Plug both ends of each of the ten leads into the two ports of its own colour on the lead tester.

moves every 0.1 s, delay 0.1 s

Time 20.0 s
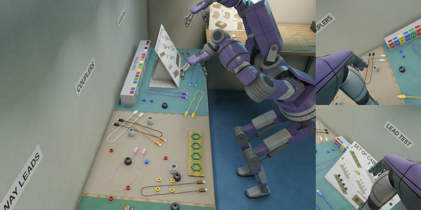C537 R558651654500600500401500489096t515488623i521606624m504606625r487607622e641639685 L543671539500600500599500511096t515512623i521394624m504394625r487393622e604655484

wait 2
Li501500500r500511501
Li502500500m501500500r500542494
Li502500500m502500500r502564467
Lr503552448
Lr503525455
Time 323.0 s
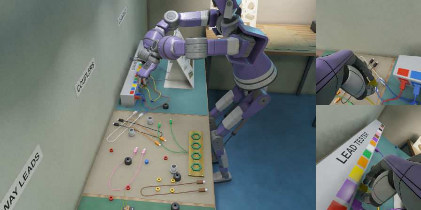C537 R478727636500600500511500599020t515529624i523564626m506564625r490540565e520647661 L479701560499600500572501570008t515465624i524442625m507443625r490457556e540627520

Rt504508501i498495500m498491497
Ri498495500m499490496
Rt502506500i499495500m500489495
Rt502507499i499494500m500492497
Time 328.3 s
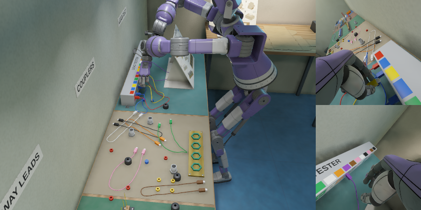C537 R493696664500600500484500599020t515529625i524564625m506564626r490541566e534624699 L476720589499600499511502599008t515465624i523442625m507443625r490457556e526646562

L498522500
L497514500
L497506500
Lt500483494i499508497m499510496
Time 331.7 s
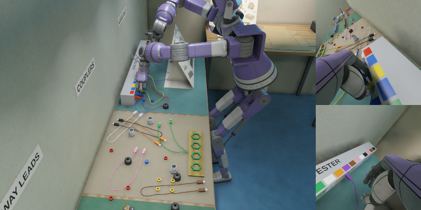C537 R494696664500600501484499599020t515529625i524564625m506564626r490541566e534624698 L471726589496600500510500599007t513465624i523443625m504443625r490457556e526654567

L490499501500501496500t505474489i498511495e502509513
L491500501500501498500
hold
hold
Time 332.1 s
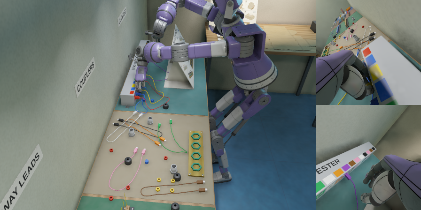C537 R494696664500600501484499599020t515529625i524564625m506564626r490541566e534624698 L470726590500600499509501600007t512465623i522443625m506443625r490457556e527656570

L492500500501502500500
hold
hold
L493500500t504481493i499509497m499510496
L494500500t501493498i500503499m500503499
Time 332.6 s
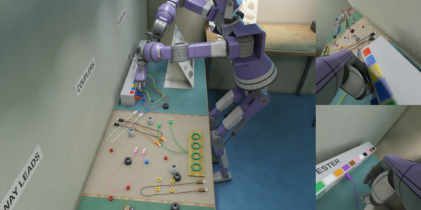C537 R494696664500600501484499599020t515529625i524564625m506564626r490541566e534624698 L470726590500600500509500600007t512465623i522443625m506443625r490457556e527656570

L497500499t500501500i500499500m500499500e500503495
L501500499t500501500i500499500e500504491
L505502499t500502500i500498500m500499500e500501490
L509503499t500502500i500498500m500498500e499498490
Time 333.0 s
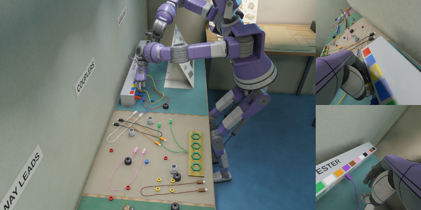C537 R493696664500600501484499599020t515529625i524564625m506564626r490541566e533624698 L470726590499600500510500599011t512467624i522441625m506441625r490457556e527657567

L509503499t500503500i500496500m500496500
L506502499i500497500
Lt501502500i501498500m500497500r500501503
Lt502501500i501499500r500502506
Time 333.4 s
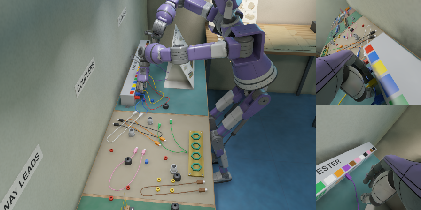C537 R494696664500600501484499599020t515529625i524564625m506564626r490541566e534624698 L474727589500600500511500599017t512470624i522437625m506437625r490457556e527657564

Li501499500r500503507
Lt502500501r500501506
Lr500500504
hold
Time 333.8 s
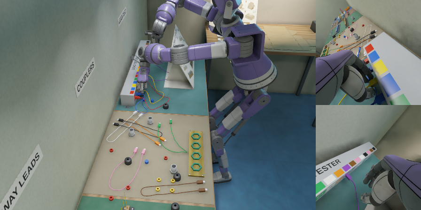C537 R494696664500600501484499599020t515529625i524564625m506564626r490541566e534624698 L474727589500600500511500599019t514470624i523436625m506436626r490460564e527657564

Lr500500502
L499501501
hold
hold
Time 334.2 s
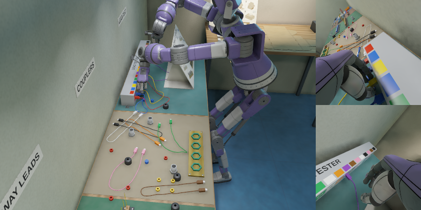C537 R494696664500600501484499599020t515529625i524564625m506564626r490541566e534624698 L473728590500600500511500599019t515470625i523436625m506436626r490460566e527657565

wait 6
Lt504492500i498505500m498510497
hold
Li498505500m499509497
Li499505500m500509497
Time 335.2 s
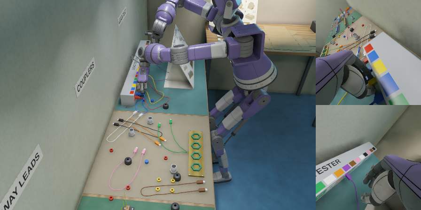C537 R494696664500600501484499599020t515529625i524564625m506564626r490541566e534624698 L473728590500600500511500599008t518465625i522439626m504444623r490460566e527657565

Lt503494499i500505500
Lt503492498i500505500
Lt504489497i500506499
Lt503487496i499509498
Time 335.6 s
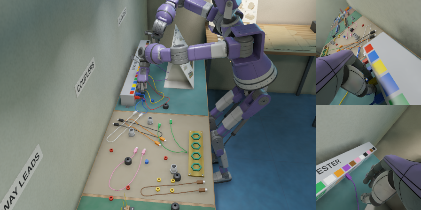C537 R494696664500600501484499599020t515529625i524564625m506564626r490541566e534624698 L473728590500600500511500599006t519466626i521441627m504448623r490460566e527657565

Lt503486495i499510496
Lt502485495
hold
hold
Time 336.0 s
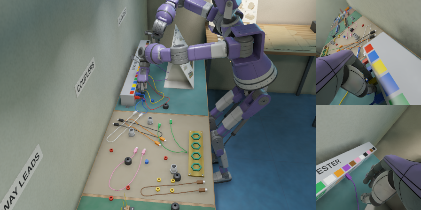C537 R494696664500600501484499599020t515529625i524564625m506564626r490541566e534624698 L473728590500600500511500599005t519465625i521442626m504448623r490460566e527657565

L499500500
L498500500
L495499500
L493499500
L490499500e501504507
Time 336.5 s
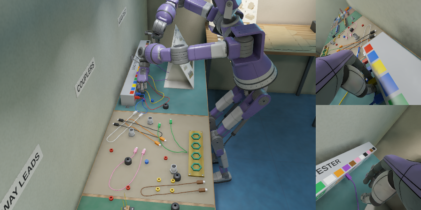C537 R494696664500600501484499599020t515529625i524564625m506564626r490541566e534624698 L473727590501600500511500599005t518465625i521442626m504448623r490460566e527657566

L489499501e502506508
L488498501e502506510
L488498501t504497499m501505496e502504510
L487498501500501502500t506495499m501507495e502503509
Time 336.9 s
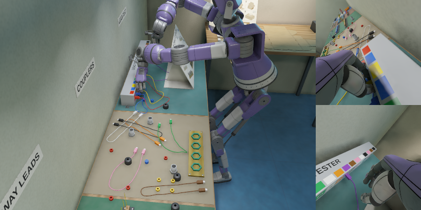C537 R494696664500600501484499599020t515529625i524564625m506564626r490541566e534623698 L471728590502600500510500599005t516465625i521442626m503448623r490460566e528660569

L487498501t508493499m501505497e500502508
L487498502t508489498
Lt506486496
Lt503484495
